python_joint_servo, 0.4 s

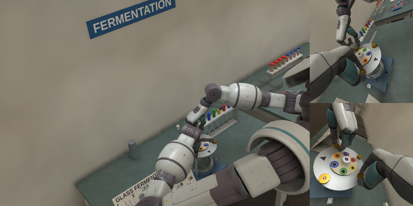R joints 61 32 -52 99 69 -70 -19, 676 -16 209, 0 0 -100, 36 93 0, 7, tips 19 38 152, 24 77 154, 8 54 89. L joints 62 54 -65 126 49 -62 26, 560 104 209, 2 2 -100, -74 67 -1, 6, tips 23 -40 152, 23 -80 154, 9 -54 88. Torso joints 543. Base. Camera -386 929 1378, 70 -46 -55, -61 -78 -12
right.servo_j([1.069, 0.567, -0.912, 1.724, 1.202, -1.219, -0.337])
right.gripper.move(0.007)
right.move_thumb(0.019, 0.038, 0.152)
right.move_index(0.024, 0.077, 0.154)
right.move_middle(0.008, 0.054, 0.089)
left.servo_j([1.075, 0.943, -1.134, 2.191, 0.849, -1.077, 0.459])
left.gripper.move(0.006)
left.move_thumb(0.023, -0.040, 0.152)
left.move_index(0.023, -0.080, 0.154)
left.move_middle(0.009, -0.054, 0.088)
torso.move(0.543)
base.move(0.000, 0.000, 0.000)

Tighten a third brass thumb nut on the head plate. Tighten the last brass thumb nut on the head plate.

right.servo_j([0.976, 0.552, -0.890, 1.898, 0.685, -1.304, 0.419])
right.gripper.move(0.000)
right.move_thumb(0.026, 0.063, 0.144)
right.move_index(0.027, 0.055, 0.146)
right.move_middle(0.008, 0.054, 0.083)
left.servo_j([1.187, 0.929, -1.193, 2.009, 1.459, -1.002, -0.440])
left.gripper.move(0.000)
left.move_thumb(0.023, -0.059, 0.146)
left.move_index(0.027, -0.057, 0.147)
left.move_middle(0.009, -0.054, 0.081)
